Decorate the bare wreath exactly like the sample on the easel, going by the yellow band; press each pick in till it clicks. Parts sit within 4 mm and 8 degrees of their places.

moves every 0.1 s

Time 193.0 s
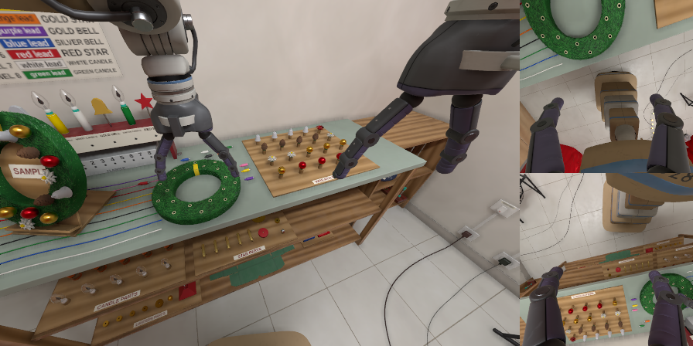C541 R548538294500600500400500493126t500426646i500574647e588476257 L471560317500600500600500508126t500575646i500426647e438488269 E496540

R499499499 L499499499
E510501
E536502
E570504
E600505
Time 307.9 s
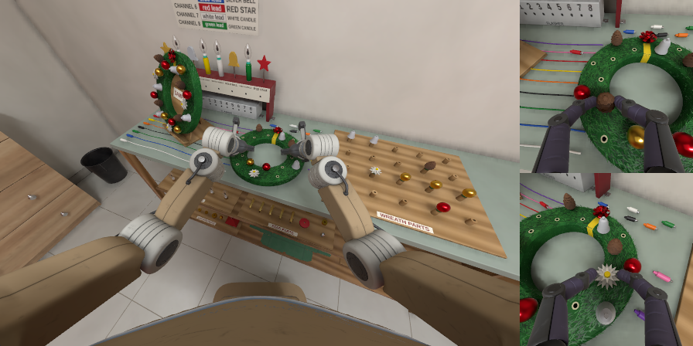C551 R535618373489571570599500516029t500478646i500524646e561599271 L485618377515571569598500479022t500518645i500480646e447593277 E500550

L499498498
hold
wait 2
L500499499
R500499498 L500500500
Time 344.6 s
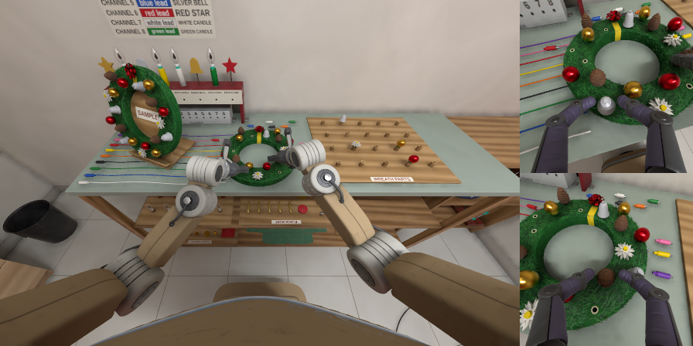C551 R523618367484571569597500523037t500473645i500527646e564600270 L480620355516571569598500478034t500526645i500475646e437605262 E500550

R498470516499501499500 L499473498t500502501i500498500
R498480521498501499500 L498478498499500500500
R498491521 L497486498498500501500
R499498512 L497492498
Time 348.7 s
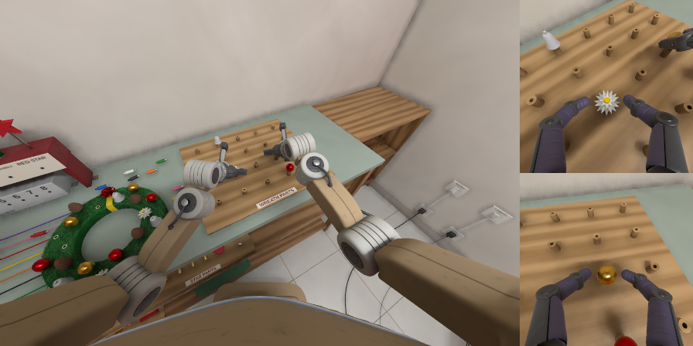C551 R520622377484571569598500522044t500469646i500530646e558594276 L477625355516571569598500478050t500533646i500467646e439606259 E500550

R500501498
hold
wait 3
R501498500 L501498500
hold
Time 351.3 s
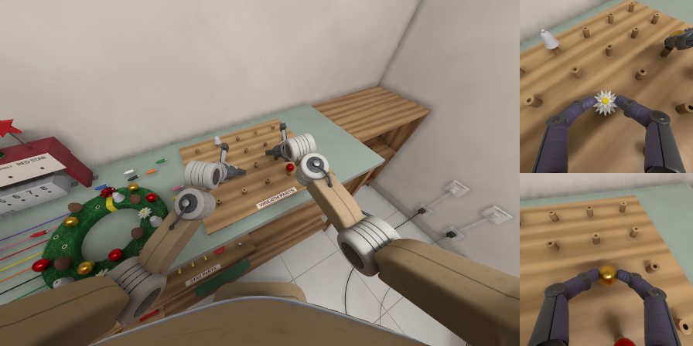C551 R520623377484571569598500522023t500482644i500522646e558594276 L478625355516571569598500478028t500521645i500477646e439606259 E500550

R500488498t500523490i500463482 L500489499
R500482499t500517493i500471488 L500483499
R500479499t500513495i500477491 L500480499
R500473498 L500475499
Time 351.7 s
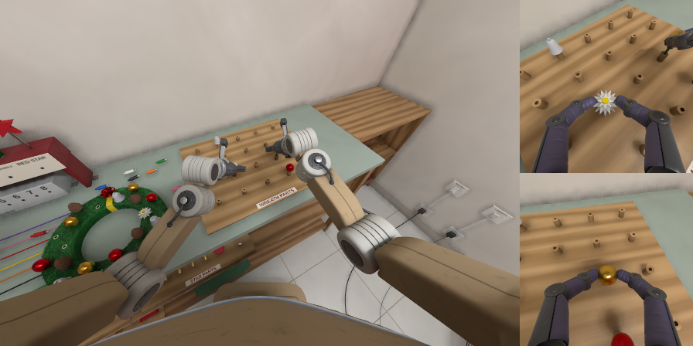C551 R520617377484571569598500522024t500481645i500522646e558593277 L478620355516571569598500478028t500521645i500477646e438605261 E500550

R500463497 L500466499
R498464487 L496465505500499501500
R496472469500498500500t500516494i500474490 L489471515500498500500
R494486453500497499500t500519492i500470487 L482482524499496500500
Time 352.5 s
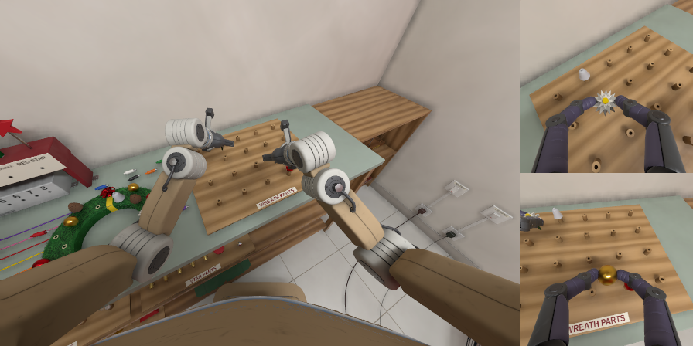C551 R516603349480570569596500528023t500482645i500522646e570599271 L466606371511571569599500485028t500521645i500477646e442596275 E500550

R495500462499498500500e514504494 L482499523501497500500
R496500475499498500500 L487498516501497501500
R498500488
Rt500529485i500457475
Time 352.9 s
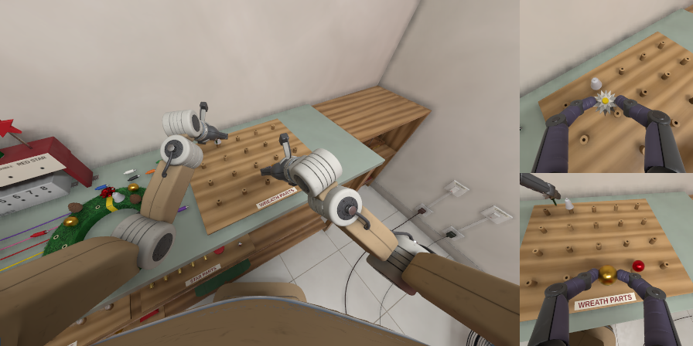C551 R515603338478570568595500531023t500482645i500521646e575601270 L461606378508571570599500489028t500521645i500477646e443593278 E500550

R500499498t500523489i500464481
Rt500517493i500472488
Rt500513495i500477491 B499502503
B494508512
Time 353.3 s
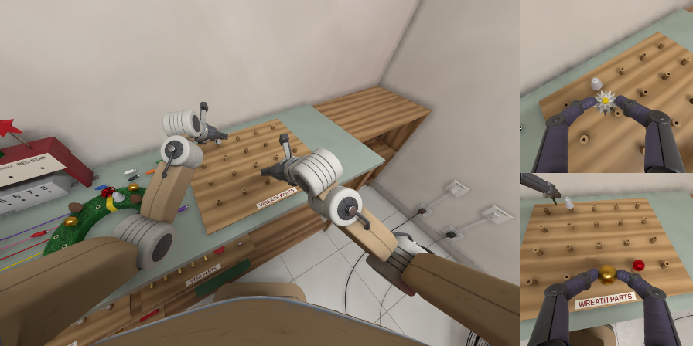C551 R515603338478571567595500531024t500481645i500522646e574601269 L461606378507571570599501489028t500521645i500477646e443593278 E500550

Rt500514495 B486517525
R497498497500500499500 B479527538
L496498497 B472535550
B467540558
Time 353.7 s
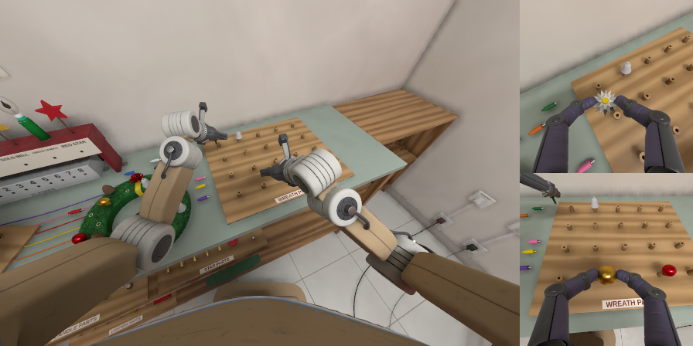C551 R514603337479571567595500531024t500481645i500521646e574600270 L460606378507571570599501489028t500521645i500477646e442594277 E500550

B462545567
B460546569
B460547570
B462546568
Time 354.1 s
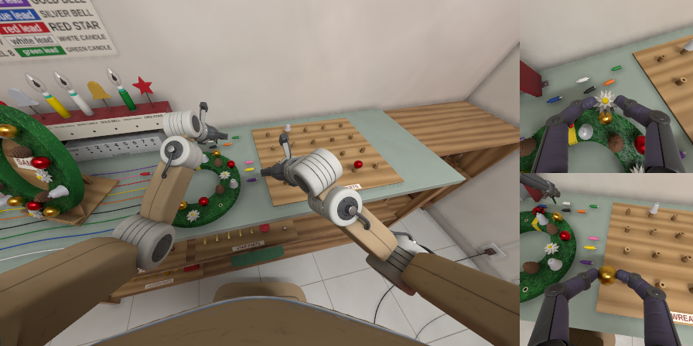C551 R515603337479571567595499531024t500481645i500521646e575600270 L461606378508571570599501489028t500521645i500477646e443593278 E500550

B464542563
B469537554
L503498499500500500500 B474531545
B482523533
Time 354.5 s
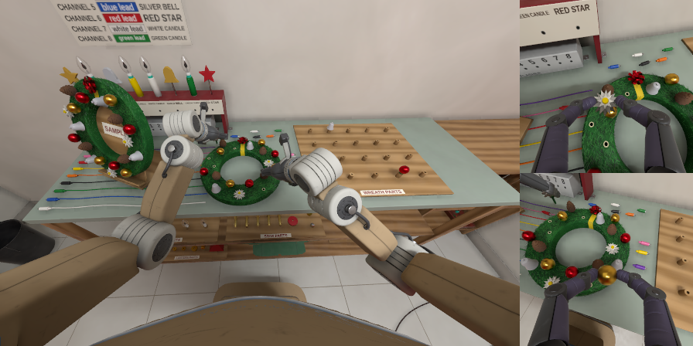C551 R515603338479571567595499531024t500481645i500521646e575601270 L461606379508571570599500489028t500521645i500477646e444593278 E500550

B490514519
hold
hold
hold
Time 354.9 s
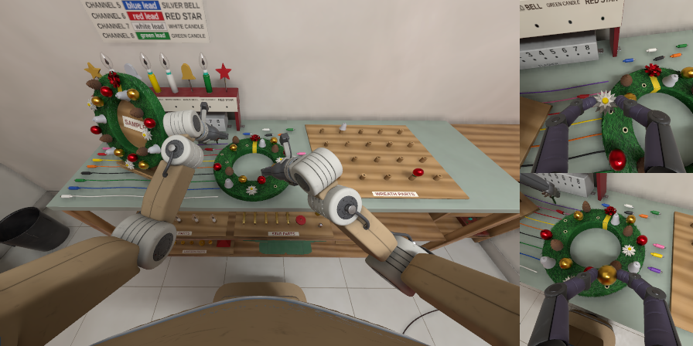C551 R515603338479571567595500531024t500481645i500521646e575601269 L461606379508571570599500489028t500521645i500477646e444593278 E500550

hold
hold
hold
hold
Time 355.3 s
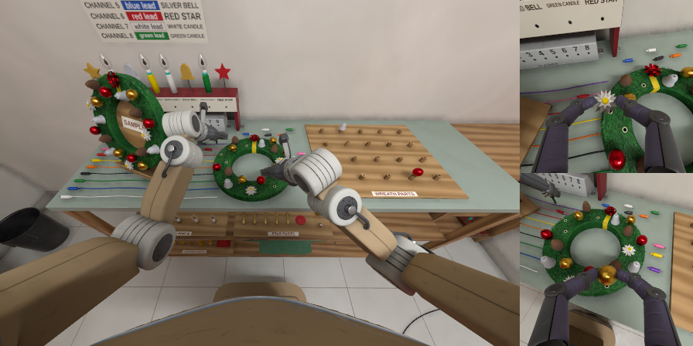C551 R515603338479571567595499531024t500481645i500521646e575601270 L461606378508571570599500489028t500521645i500477646e443593278 E500550

R502507498 L503506499
R503515497500501501500 L505515498500501500500
R503522498 L505521498
R501523498 L503522498
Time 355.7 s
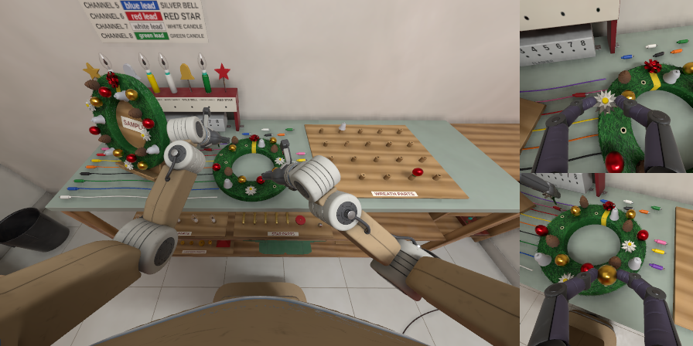C551 R516609338479571567595500530024t500481645i500521646e577602267 L462611378508571570599500488028t500521645i500477646e445595276 E500550

R500522498 L501522498
R500517499 L500517499
R500509499 L500510499
hold
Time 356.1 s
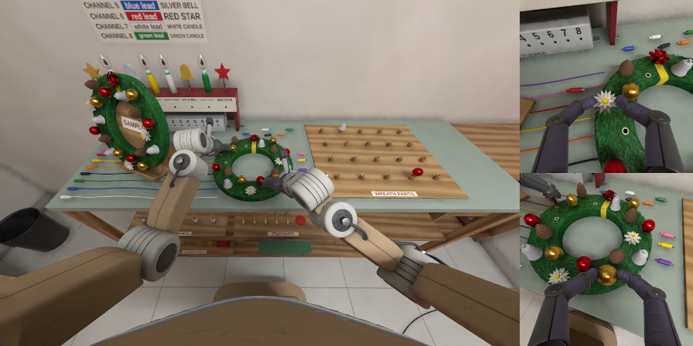C551 R516616338479571567595500530024t500481645i500521646e580603265 L463619378508571570599500488028t500521645i500477646e446596273 E500550

hold
hold
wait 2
R498499498 L498498498
hold
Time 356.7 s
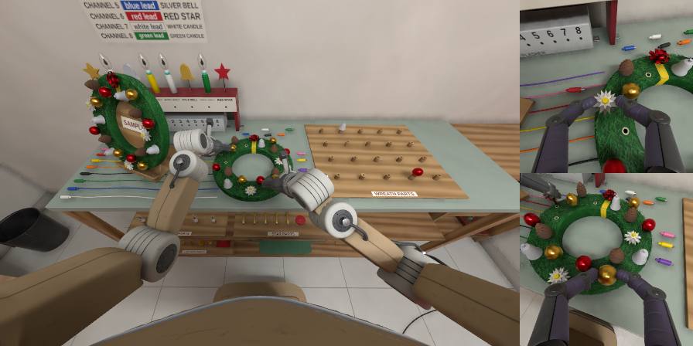C551 R516616337479571567595500530024t500481645i500521646e580603265 L462619378508571570599500488028t500521645i500477646e446597273 E500550

hold
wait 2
R500499499 L501499499
R500500499 L501500499
R500501499 L501501499
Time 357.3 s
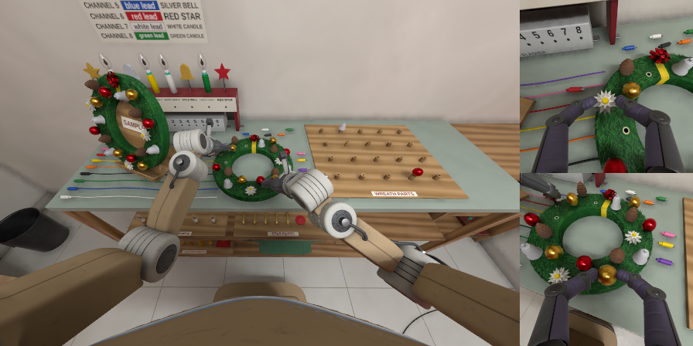C551 R516617337479571567595500530024t500481645i500521646e580603265 L462619378508571570599500488028t500521645i500477646e446597273 E500550

R500502499 L500502499
R500502499 L500502499
R500502498 L500502499
R500504498t500518492i500473488 L500502499
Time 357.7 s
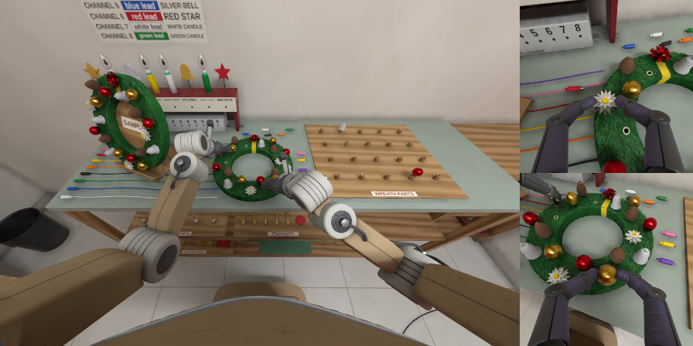C551 R516617338478571567595501530024t500481645i500521646e580603264 L463621378508571570599500488028t500521645i500477646e446597273 E500550

R500499499t500522491i500468485 L500498499t500468484i500547471
R499498499t500523489i500466483
R499499499t500523490 L499497499
hold
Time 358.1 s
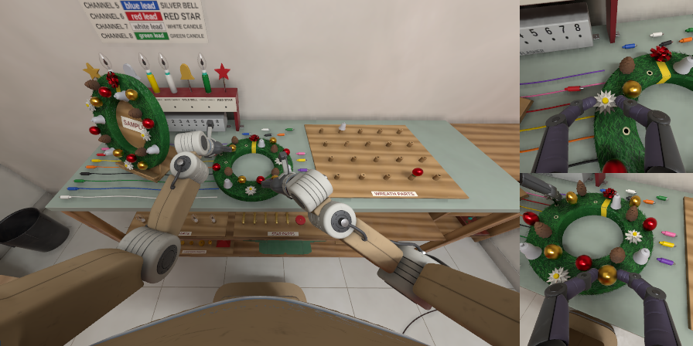C551 R515617338479571567595500530023t500481645i500521646e580603265 L463621378508571570599500488028t500521645i500477646e446597273 E500550

hold
hold
Rt500521491i500468485
R499498498t500515494i500475490 L499499499
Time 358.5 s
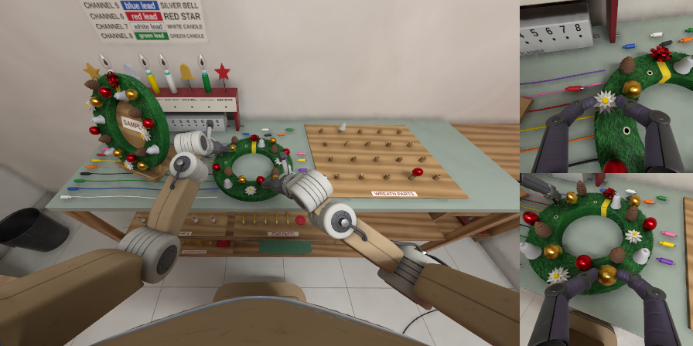C551 R516617337479571567595500530023t500481645i500522646e580603265 L462621378508571570599500488028t500521645i500477646e446597273 E500550

R499496498t500519492i500470486
R499496500t500518492i500471487 L500500499
R499498502t500514495i500477491
R499500501 L500500499
